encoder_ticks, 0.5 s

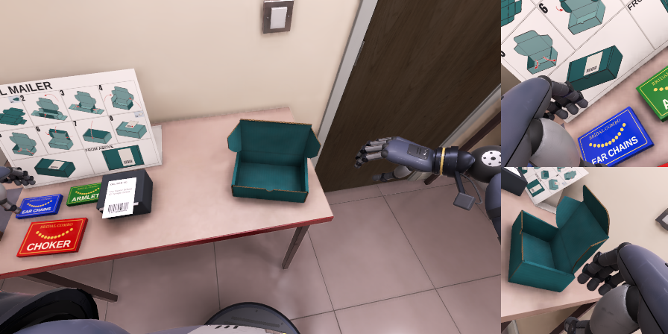R joints 17 45 -13 94 100 -67 -62, 516 -234 154, 16 39 -90, 34 84 43, 43, tips 15 18 124, 21 76 126, 4 75 125, -13 76 121, -27 78 109. L joints -14 40 48 84 53 -69 -25, 349 676 77, 0 0 -100, -95 -30 0, 73, tips 15 -3 124, 21 -91 126, 4 -91 125, -13 -91 122, -27 -91 108. Torso joints 810. Base. Head 9 54. Camera 122 11 662, 58 9 -81, 15 -99 0
2245,2556,1905,3118,3186,1291,1339,43,15,18,124,21,76,126,4,75,125,-13,76,121,-27,78,109,1885,2502,2598,2998,2647,1268,1765,73,15,-3,124,21,-91,126,4,-91,125,-13,-91,122,-27,-91,108,810,0,0,2048,2145,2667

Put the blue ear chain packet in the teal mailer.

2245,2556,1906,3119,3187,1291,1338,42,15,18,124,21,76,126,4,76,126,-13,76,121,-28,78,109,1908,2466,2558,2919,2636,1353,1712,73,15,-3,124,21,-91,125,4,-91,125,-13,-91,121,-27,-92,109,810,0,0,2048,2145,2667
